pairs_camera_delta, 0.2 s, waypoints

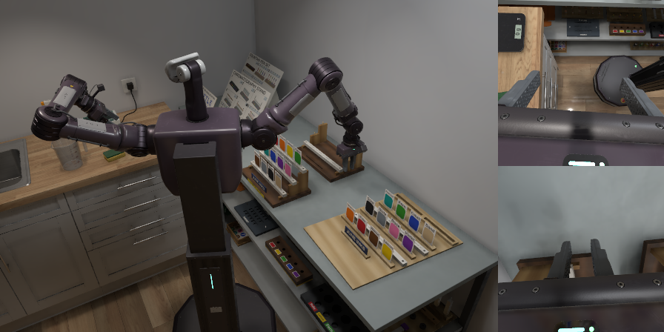R 433 6 1773, 5 82 57, -90 29 -33, 26. L -559 -181 1730, 63 48 62, 37 51 -77, 110. Base. Camera 1162, -5 -82 -57

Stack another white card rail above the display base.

R: position x=+13 y=+25 z=-45 rotation rx=+0.1 ry=-1.4 rz=-0.5 | L: position x=+0 y=+0 z=+0 rotation rx=+0.0 ry=-0.1 rz=+0.1 | base forward=+1 left=+0 turn_left=+0.0
